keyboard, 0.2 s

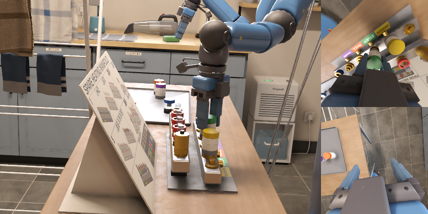R 94 265 2185, -34 94 1, 2 0 100, 94. L 140 367 1201, 0 100 0, -71 0 -70, 39. Base. Camera 1338, 1 27 96, 100 -5 0

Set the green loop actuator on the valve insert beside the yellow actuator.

L> d1 f5 x10
